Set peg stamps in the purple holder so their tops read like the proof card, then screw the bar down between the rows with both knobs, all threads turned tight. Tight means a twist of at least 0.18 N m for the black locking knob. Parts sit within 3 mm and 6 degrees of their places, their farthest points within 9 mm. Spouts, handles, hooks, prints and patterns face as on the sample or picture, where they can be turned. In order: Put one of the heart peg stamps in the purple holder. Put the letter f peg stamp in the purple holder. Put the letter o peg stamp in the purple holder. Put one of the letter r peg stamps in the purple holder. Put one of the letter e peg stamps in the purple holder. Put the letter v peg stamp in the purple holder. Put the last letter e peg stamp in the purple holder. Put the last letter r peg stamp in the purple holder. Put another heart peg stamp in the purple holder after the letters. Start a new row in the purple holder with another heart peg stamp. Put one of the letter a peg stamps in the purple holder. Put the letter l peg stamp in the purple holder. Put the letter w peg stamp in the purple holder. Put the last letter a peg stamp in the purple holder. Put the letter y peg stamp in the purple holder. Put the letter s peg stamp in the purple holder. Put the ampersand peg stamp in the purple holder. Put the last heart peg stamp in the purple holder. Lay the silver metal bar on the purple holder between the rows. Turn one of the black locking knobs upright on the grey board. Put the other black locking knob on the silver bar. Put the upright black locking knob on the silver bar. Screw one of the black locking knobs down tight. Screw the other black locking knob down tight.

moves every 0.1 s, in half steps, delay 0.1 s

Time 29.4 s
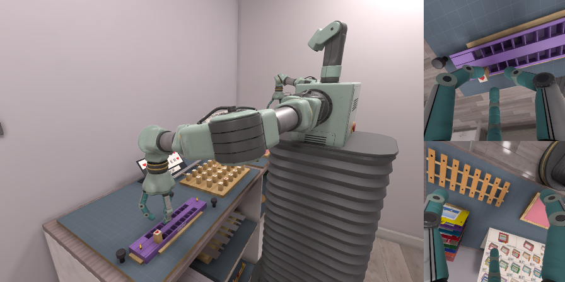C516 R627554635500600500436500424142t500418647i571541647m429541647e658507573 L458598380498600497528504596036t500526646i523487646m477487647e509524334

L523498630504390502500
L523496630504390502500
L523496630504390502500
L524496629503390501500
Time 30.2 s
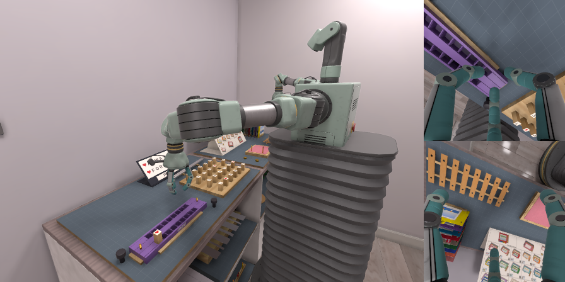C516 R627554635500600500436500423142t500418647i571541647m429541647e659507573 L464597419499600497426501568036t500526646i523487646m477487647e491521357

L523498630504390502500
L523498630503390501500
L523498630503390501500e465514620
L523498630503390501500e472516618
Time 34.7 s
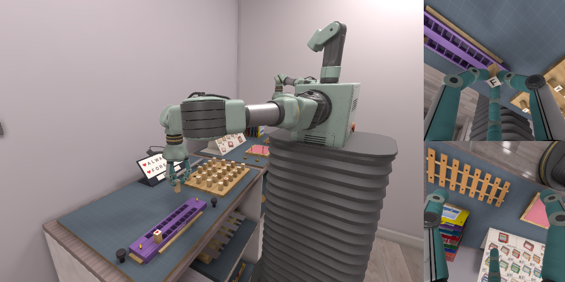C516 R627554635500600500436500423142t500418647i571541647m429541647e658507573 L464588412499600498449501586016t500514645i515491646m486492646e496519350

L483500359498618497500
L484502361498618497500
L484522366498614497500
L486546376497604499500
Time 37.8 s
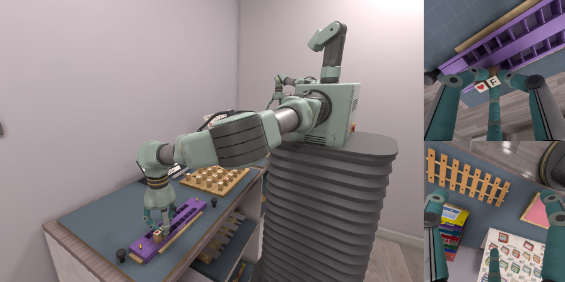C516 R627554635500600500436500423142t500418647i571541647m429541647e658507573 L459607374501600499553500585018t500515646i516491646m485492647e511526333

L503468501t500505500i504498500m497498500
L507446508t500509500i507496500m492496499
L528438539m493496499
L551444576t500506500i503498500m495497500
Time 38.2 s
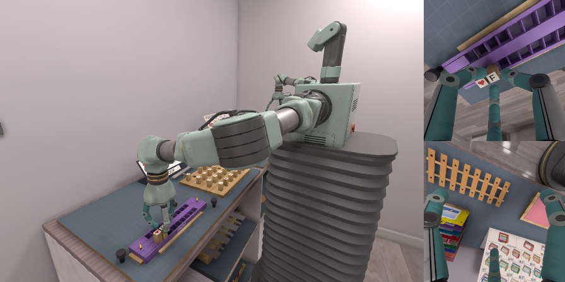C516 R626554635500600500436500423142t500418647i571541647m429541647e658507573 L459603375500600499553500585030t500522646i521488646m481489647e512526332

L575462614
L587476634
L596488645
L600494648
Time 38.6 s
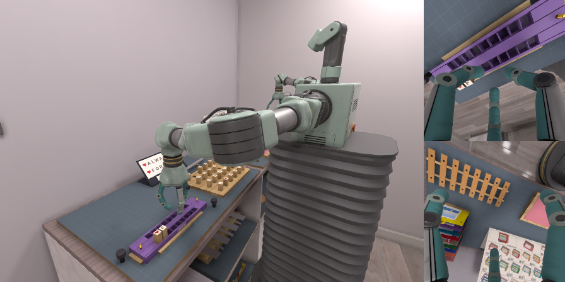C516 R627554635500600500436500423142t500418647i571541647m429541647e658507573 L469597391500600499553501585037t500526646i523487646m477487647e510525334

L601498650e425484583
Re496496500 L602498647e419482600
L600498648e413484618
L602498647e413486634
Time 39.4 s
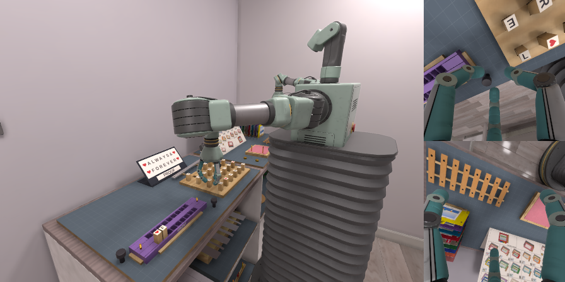C516 R627554635500600500436500423142t500418647i571541647m429541647e658507573 L499597436500600499553501585037t500526646i523487646m477487647e487521366

L600498648
L600498648
L600498648
L602498647
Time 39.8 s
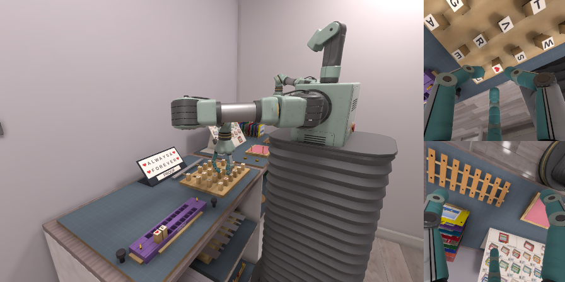C516 R627555635500600500436500423142t500418647i571541647m429541647e659507573 L513597458499600499553501585037t500526646i523487646m477487647e480522395

L599500646
L597506638
L575524609
L552540574
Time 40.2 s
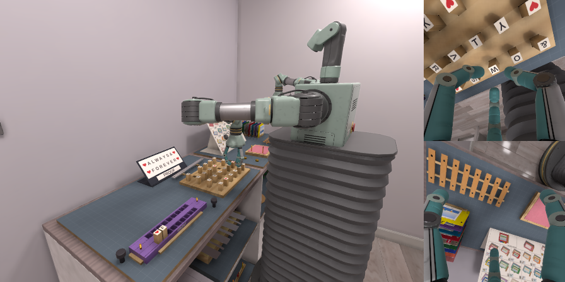C516 R627555636500600500436500423142t500418647i571541647m429541647e659507573 L528598480500600499553501585037t500526646i523487646m477487647e483525425

L528538537
hold
L504510502
hold
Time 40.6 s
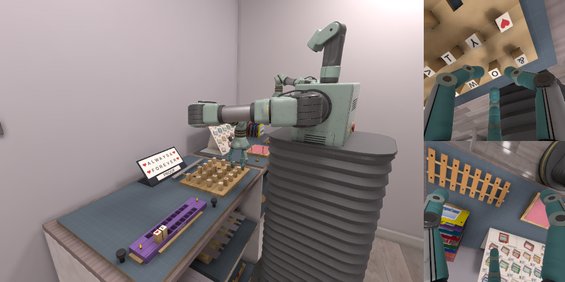C516 R627555635500600500436500423142t500418647i571541647m429541647e659507573 L533603487500600499553501585037t500526646i523487646m477487647e487530436

L502500499502500499500
hold
hold
L500510496t500497500i497502500m504502499
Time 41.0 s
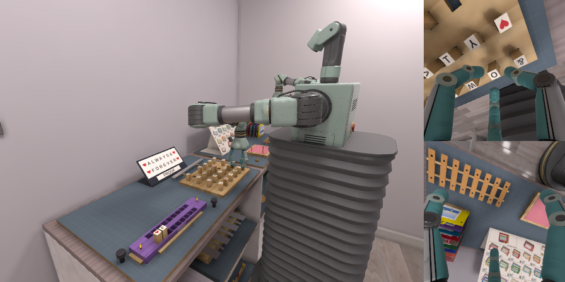C516 R627555635500600500436500423142t500418647i571541647m429541647e659507573 L533603488500600500553500585037t500526646i523487646m477487647e487531436

L500522496t500496500i496502500m505503499
L500528496t500496500m505503500
L499526498t500496500i496502500m504502500
L501516497t500496500i496502500m504502500
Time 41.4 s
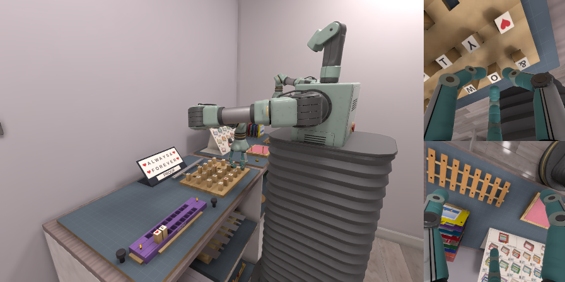C516 R627555635500600500436500423142t500418647i571541647m429541647e659507573 L533606488500600500553500585028t500522646i520489646m481489646e487532436

L501508497t500496500i496502500m504502500
L501502497t500496500i496502500m504502500
L501496497t500496500i496502500m504502500
L501474497t500496500i501500500m499500500
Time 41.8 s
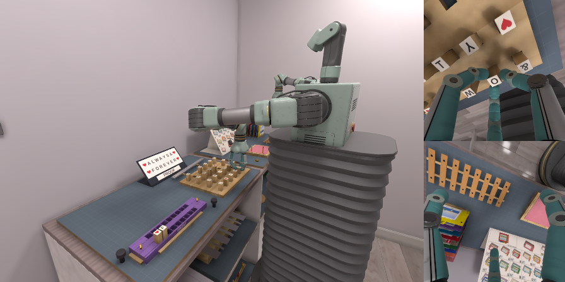C516 R627555635500600500436500423142t500418647i571541647m429541647e659507573 L533608488500600500553500585020t500517646i516491647m485491647e487534436

L500448496t500496501m499500500
L495412491t500499499i496502498m504502498
L488390479t500496497i491505496m509505496
L466396446t500496497i490506496m511506496
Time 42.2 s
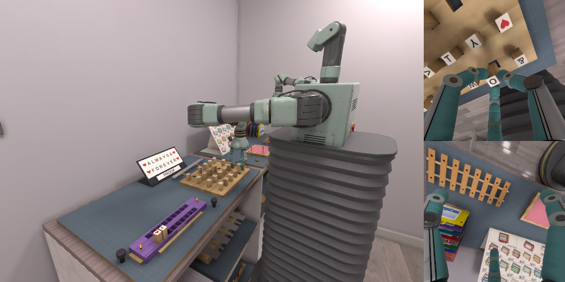C516 R627555635500600500436500423142t500418647i571541647m429541647e659507573 L533601487500600500553500585017t500514646i516491646m485492647e487530436

L444420408
L423452376i491503496m509503496
L411474360
L406490351
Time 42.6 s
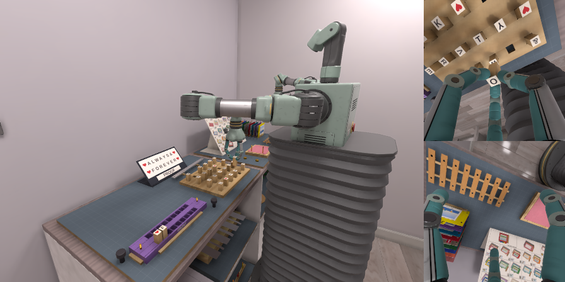C516 R627555635500600500436500423142t500418647i571541647m429541647e659507573 L524589475500600500553500585015t500514646i516493646m486493647e482520423

L406494351498500501500
L406498351
L406498351
L405498349
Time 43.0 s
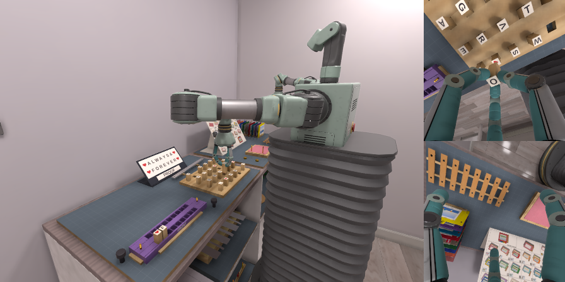C516 R627554635500600500436500423142t500418647i571541647m429541647e659507573 L510588453500600500553500585015t500514646i515493646m486493646e480518394

L407498348498500501500
L406498346
L405500349497500502500
L405500349
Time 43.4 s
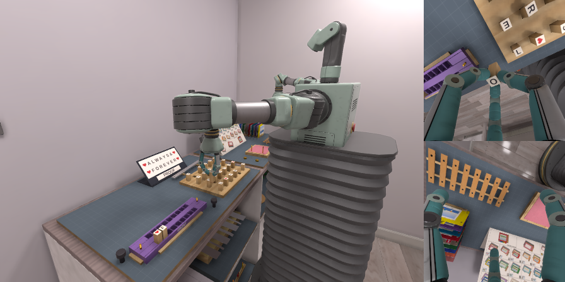C516 R627554635500600500436500423142t500418647i571541647m429541647e659507573 L495588431500600500553500585015t500514646i515493646m486493646e487518365

L405500349
L405498349
L405498349
L405498349
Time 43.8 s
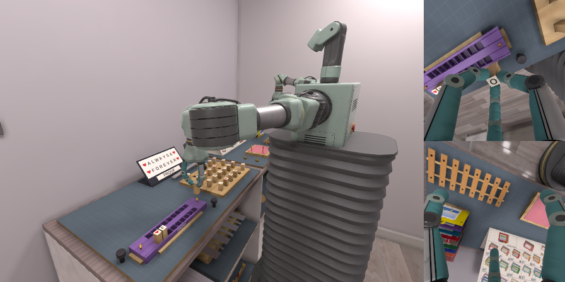C516 R627554635500600500436500423142t500418647i571541647m429541647e658507573 L481588409500600499553501585015t500514646i515493646m486493646e500521344

L408504350
L415526362497500502500
L427552378
L449570416
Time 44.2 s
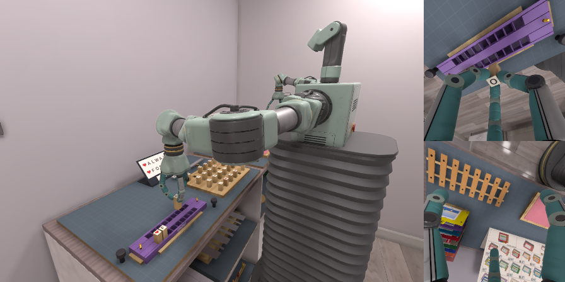C516 R627554635500600500436500423142t500418647i571541647m429541647e658507573 L467590387499600499553502585015t500514646i515493646m486493646e510524333

L471574450
L487556478
L498532492
hold
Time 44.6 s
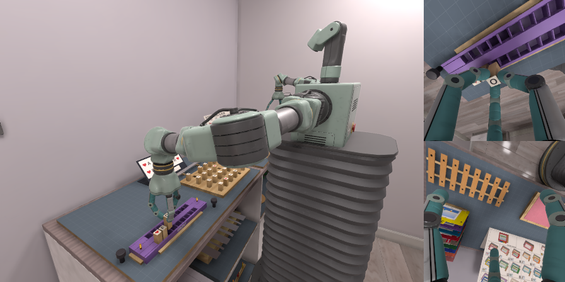C516 R626554635500600500436500423142t500418647i571541647m429541647e658507573 L462600379499600497553503585015t500514646i515493646m486493646e511525332

hold
hold
hold
L503498501497500499500
L503498501494500501500
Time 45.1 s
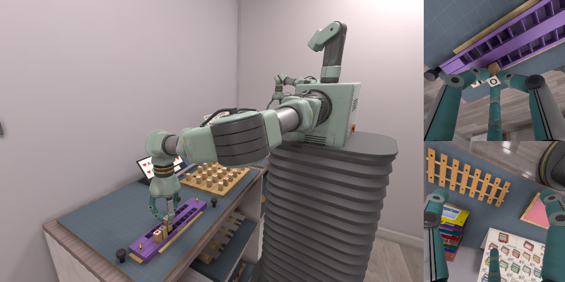C516 R627554635500600500436500423142t500418647i571541647m429541647e658507573 L462602379499600497553503585015t500514646i515493646m486493646e511525332

L504502502
L503510501
L503518501
L503526498
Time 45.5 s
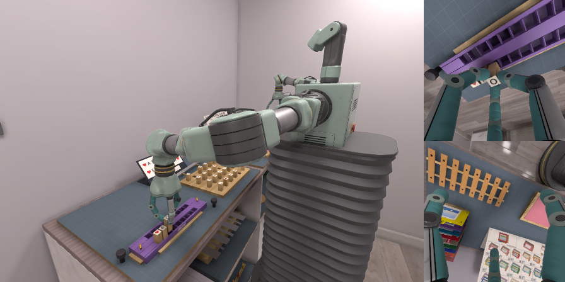C516 R627554635500600500436500423142t500418647i571541647m429541647e658507573 L462602379498600495553505585015t500514646i515493646m486493646e510525333

L503526498
L502524499
hold
hold
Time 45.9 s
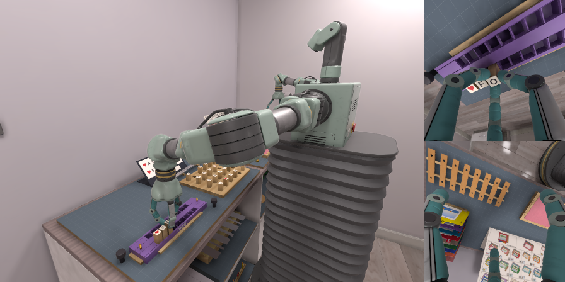C516 R627554635500600500436500423142t500418647i571541647m429541647e658507573 L462606379498600495553506585015t500514646i515493646m486493646e510525334

hold
Lt500497499i491503496m510503495
hold
hold
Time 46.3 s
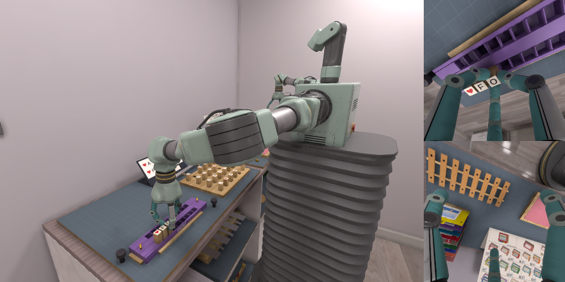C516 R627554635500600500436500423142t500418647i571541647m429541647e658507573 L462607379498600495553506585015t500514646i515493646m486493646e509525334

Lt500499499i495501498m505502498
L501496497t500500499i499500500m500500501
L501494497t500501500i501499500m499499500
L502488499t500503500i502499500m498498500
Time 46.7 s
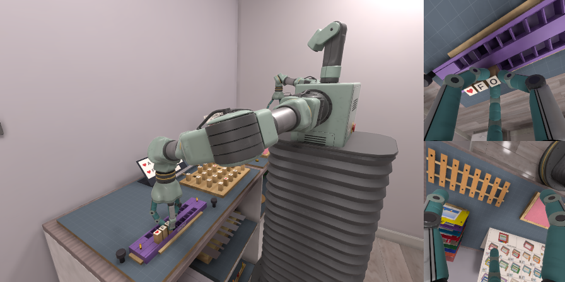C516 R627554635500600500436500423142t500418647i571541647m429541647e658507573 L462607379498600495553506585017t500515645i516492646m485493647e509525334

L502470499t500504500i503498499m497498499
L505450509500504500500t500509501i507496500m493495500
L521440541499522498500t500508501i506496500
L539446584501544497500t500507501i504497501
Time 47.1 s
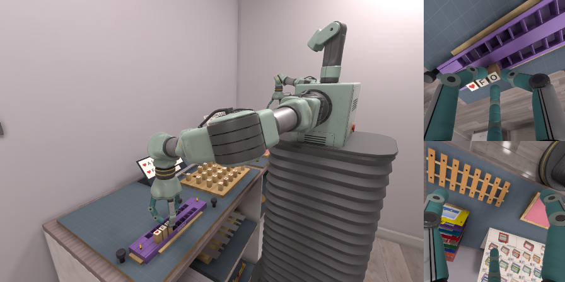C516 R627554635500600500436500423142t500418647i571541647m429541647e658507573 L462603380498600495553506584028t500521646i520490646m480490646e510525333

L556462620500562496500m498498500
L566478645501574495500i500499500
L571490653501580495500
Re494498501 L574494658502582496500e423486594
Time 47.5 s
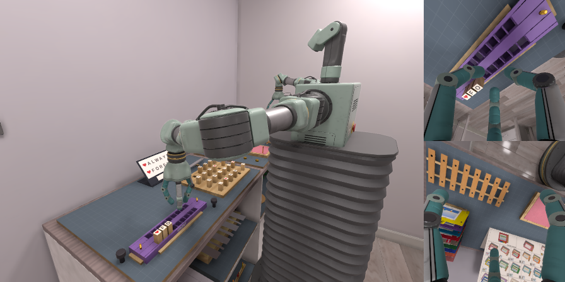C516 R627554635500600500436500423142t500418647i571541647m429541647e658507573 L470597397498600495576504565036t500526647i523487647m477487647e505524338

L575498657502582496500
L575496657504582495500
L574496658504582495500
L574498658504582495500
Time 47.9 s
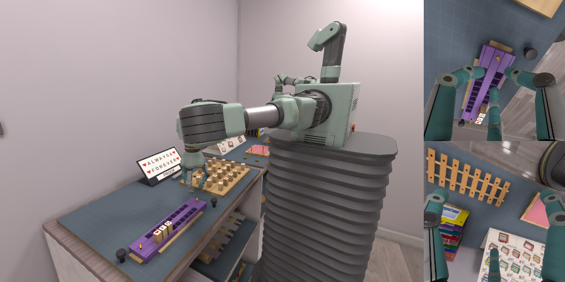C516 R627554635500600500436500424142t500418647i571541647m429541647e658507573 L480597421499600497596502527036t500526647i523487646m477487647e494522353

L574498658502582496500
L574498658503582498500
L574500656503582498500
L570506649503578498500
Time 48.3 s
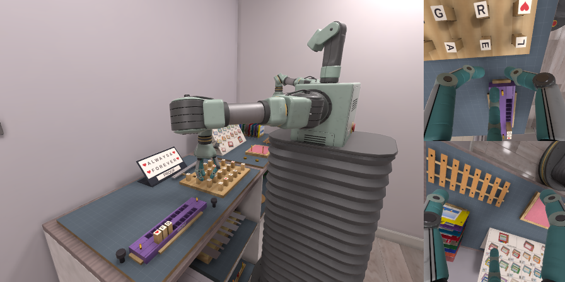C516 R627555635500600500436500423142t500418647i571541647m429541647e659507573 L491597445499600498599501485036t500526647i523487646m477487647e484521375

L556524616503562498500
L538540577503542498500
L520540539
hold
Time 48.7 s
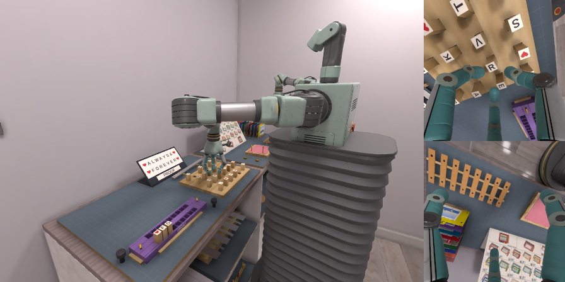C516 R627555636500600500436500423142t500418647i571541647m429541647e659507573 L499601463500600499589500454036t500526647i523487646m477487647e480522397

hold
hold
hold
L501498497
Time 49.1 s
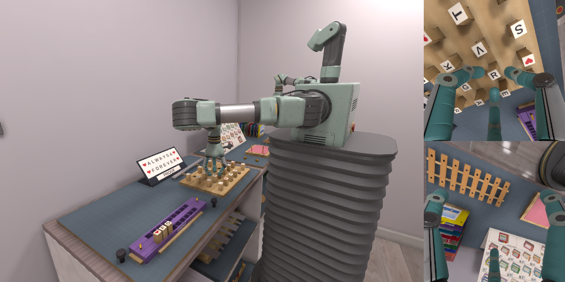C516 R627554635500600500436500424142t500418647i571541647m429541647e659507573 L500603464500600500588500452036t500526647i523487646m477487647e480524399

hold
hold
L500498496
L499498494
hold
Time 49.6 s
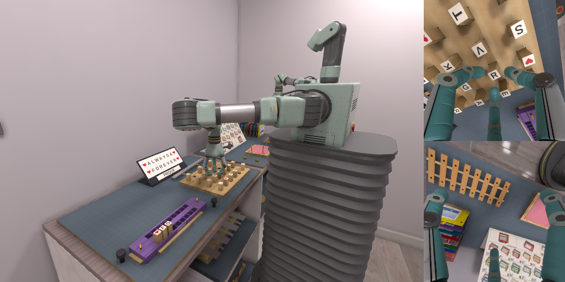C516 R627555635500600500436500423142t500418647i571541647m429541647e659507573 L500603464500600500588500452036t500526647i523487646m477487647e480524399

hold
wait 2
L501510497t500495500i496502500m505502500
L499522498
L499530498t500495500m505502500
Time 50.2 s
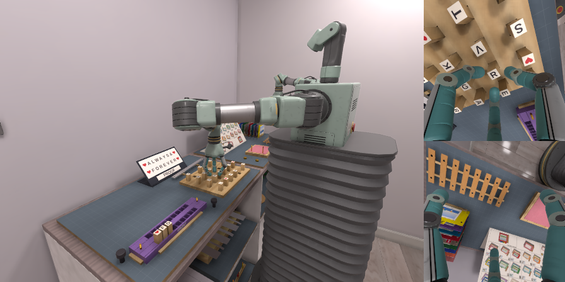C516 R627555635500600500436500423142t500418647i571541647m429541647e659507573 L500603464500600500588500452035t500525647i522487646m478487647e480524399

L499526498t500495500i496502500m505503500
L500516500t500495500i496502500m504503500
L502508499t500495500i496502500m504503500
Lt500495500i496502500m505503500
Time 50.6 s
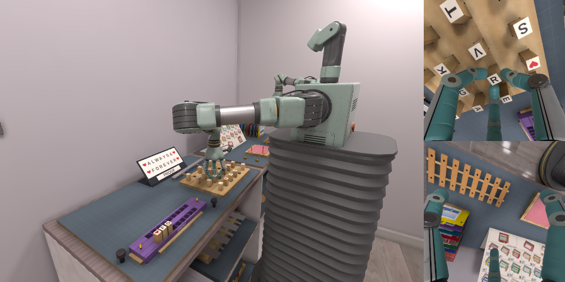C516 R627555635500600500436500423142t500418647i571541647m429541647e659507573 L500608464500600500588500452022t500519647i517490646m484490647e480527400

L501496497t500495500i501500500m501500500
L501476497t500497498i496502498m505502497
L500450496t500495497i491505496m509505495
L498414492500496500500i489506495m510505495
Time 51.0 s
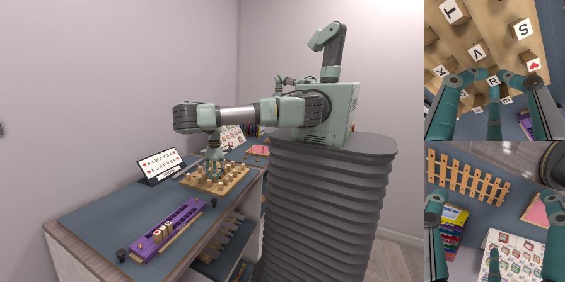C516 R627555635500600500436500423142t500418647i571541647m429541647e659507573 L500608464500600500588500452018t500514647i517490647m485491647e480527400

L493392481498490501500m509504496
L478396443498472501500i491504496
L461418405498452501500i491503496
L447448369498432501500m509503496
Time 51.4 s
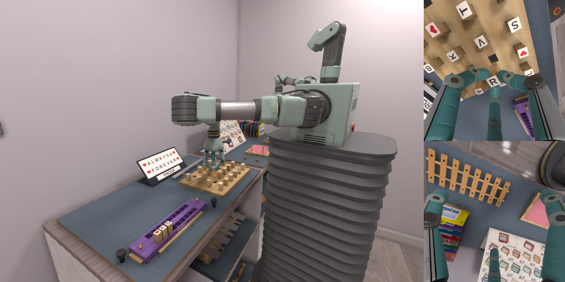C516 R627555635500600500436500423142t500418647i571541647m429541647e659507573 L499594462500600500590500456015t500514646i516492646m486493646e480519396

L436474350498422501500
L434488342498416501500
L432496340498414501500
L434498339499414503500
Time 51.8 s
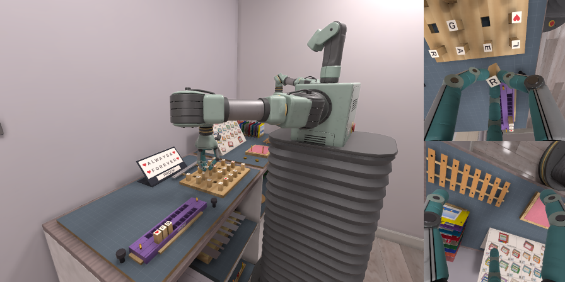C516 R627554635500600500436500423142t500418647i571541647m429541647e659507573 L490588442500600499600500491015t500514646i516491646m486493646e484517373

L434500339499414503500
L433500338499414503500
L431498339499414503500
L431498339497414502500
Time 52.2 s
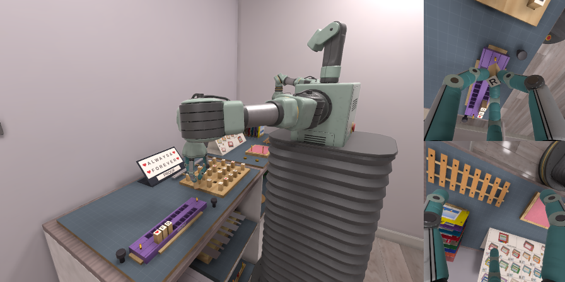C516 R627554635500600500436500423142t500418647i571541647m429541647e659507573 L480588418499600499594501535015t500514646i516491646m486493646e495520351

L432502340497416502500m510502496
L440526352497422502500
L449552372499432503500
L466572409499452503500
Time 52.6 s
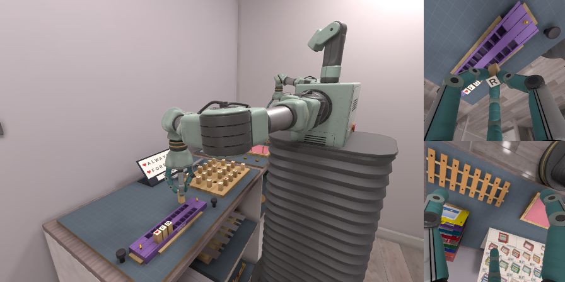C516 R627554635500600500436500423142t500418647i571541647m429541647e658507573 L469589395499600497569502572015t500514646i516491646m486492646e507523337

L480574447
L493556476
hold
L501512497
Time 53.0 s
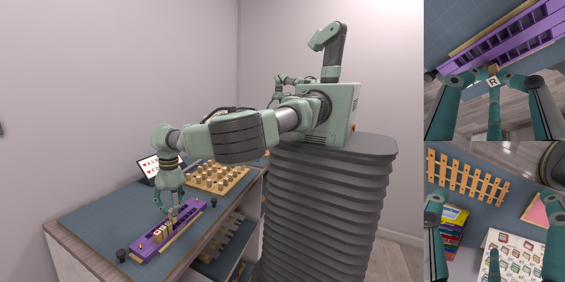C516 R627554635500600500436500423142t500418647i571541647m429541647e658507573 L465600384499600497553503585015t500514646i516491646m486492646e510525333

hold
Lt500497499i490502496
hold
hold
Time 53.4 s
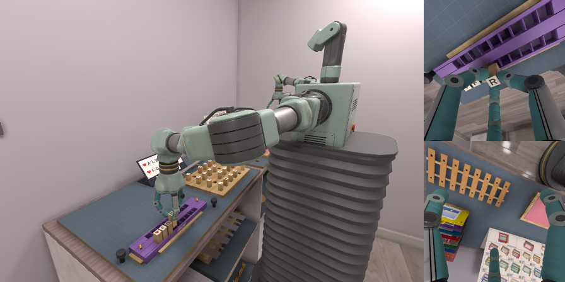C516 R627554635500600500436500423142t500418647i571541647m429541647e658507573 L464601383499600497553503585015t500514646i516491646m486492646e510525333

Lt500498499m510501496
L501498502
hold
hold
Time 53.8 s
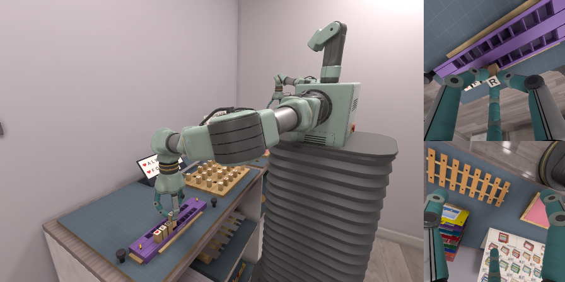C516 R627554635500600500436500423142t500418647i571541647m429541647e658507573 L464601383499600497553503585016t500514646i515491646m486492646e510525333

L503498501
hold
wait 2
L504496500501498502500
L505498501502498503500
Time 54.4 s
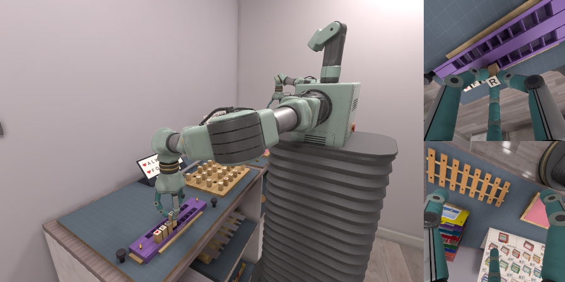C516 R627554635500600500436500423142t500418647i571541647m429541647e658507573 L465601384499600497553503585016t500514646i515491646m486492646e510525334

L504504500
L504512500502498503500
L503520498i490503495
L503526498
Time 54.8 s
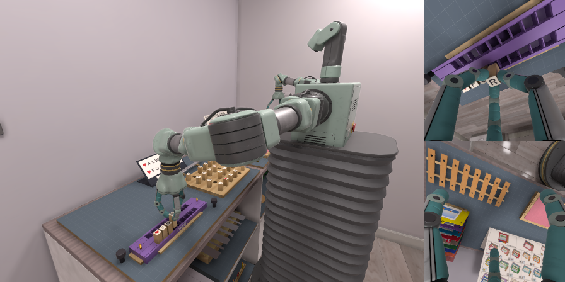C516 R627554635500600500436500423142t500418647i571541647m429541647e658507573 L465602384497600498552503585016t500514646i515491646m486492646e510525333

L502526499
L502522499
L502514499
Lt500499499i490502496
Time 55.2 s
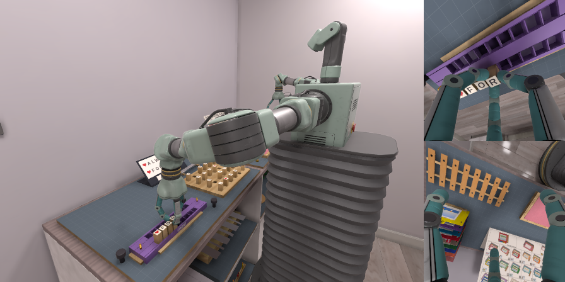C516 R627554635500600500436500423142t500418647i571541647m429541647e658507573 L465606384497600498552503586016t500514646i515491646m486492646e510525334

hold
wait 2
Lt500499500i495501498m505501498
L500496500t500500501i499500500m501500500
L500494500t500502500i501499500m499499500
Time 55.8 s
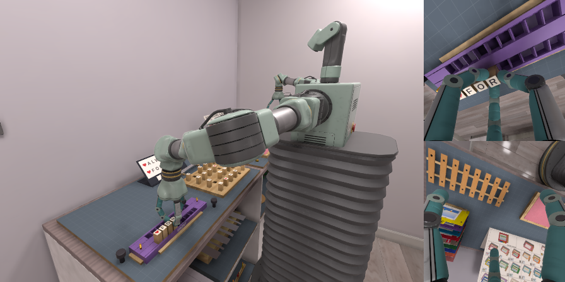C516 R627554635500600500436500423142t500418647i571541647m429541647e658507573 L465607384497600498552503586016t500514646i516491646m486492647e510525334

L500488500t500503500i502499500m498498500
L503466501t500504500i503498500m497498500
L503444510t500509500i507496500m493495500
L515438549t500508500m493496500
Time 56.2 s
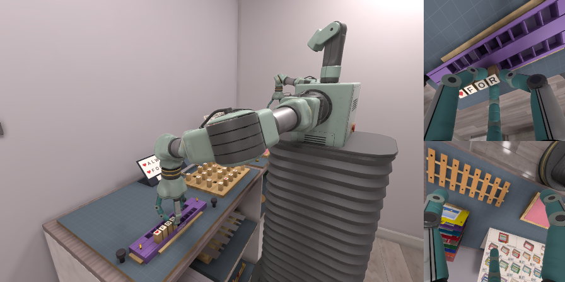C516 R627554635500600500436500423142t500418647i571541647m429541647e658507573 L465605384497600498552503586023t500518646i518489646m483490647e510525334

L525446599t500507500i503498500m495497500
Re492500502 L537464643500502500500e426484576
L542480668e409480602
L545490677501502497500e404474621
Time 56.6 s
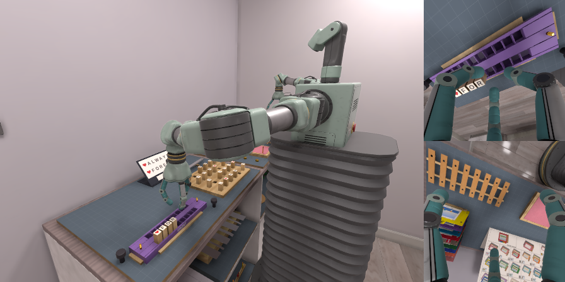C516 R627554635500600500436500424142t500418647i571541647m429541647e658507573 L468598398497600498552503585036t500526646i523487646m477487647e506524338

L546494679501502497500
L549496680
L549498680502502499500
L549498680
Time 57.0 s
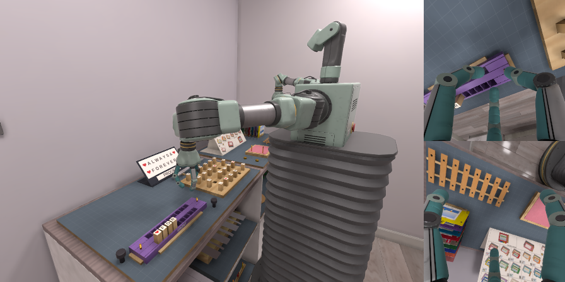C516 R627555635500600500436500423142t500418647i571541647m429541647e658507573 L475597425498600498553503585036t500526646i523487646m477487647e492520356

L549498680502502499500
L547498681503502498500
L549498680
L547498681503502498500
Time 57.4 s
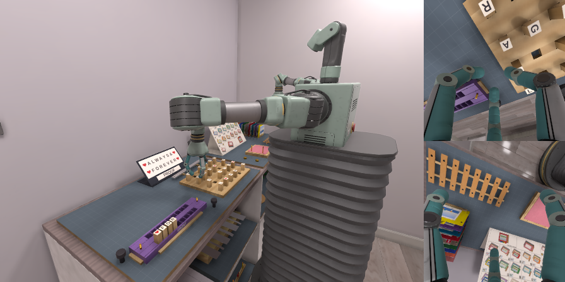C516 R627555635500600500436500424142t500418647i571541647m429541647e659507573 L482597453498600498554503584036t500526646i523487646m477487647e482520382

L547498681
L547498681502504499500
L547498681
L549498680502504499500
